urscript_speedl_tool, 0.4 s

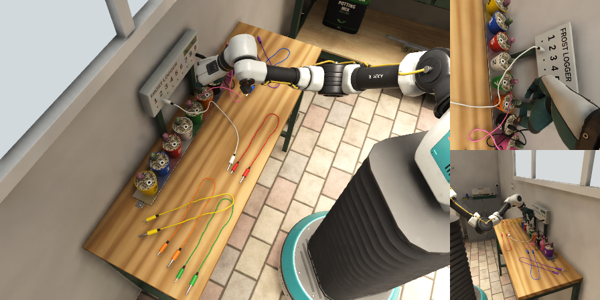R -53 889 778, -1 90 44, -96 11 -25, 10, tips 17 30 106, 18 65 108, 6 44 74, -10 40 65, -22 39 59. Base. Camera 1064, -1 86 51, 100 1 0

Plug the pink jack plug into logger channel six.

speedl(in_tool([-0.003, -0.010, 0.048, 0.27, 0.20, 0.96]), a=5)
rq_move(230)
set_thumb([0.000, 0.000, 0.000])
set_index([0.000, 0.000, 0.000])
set_middle([0.000, 0.000, 0.000])
set_ring([0.000, 0.000, 0.000])
set_little([0.000, 0.000, 0.000])
set_base([0.000, 0.000, 0.000])
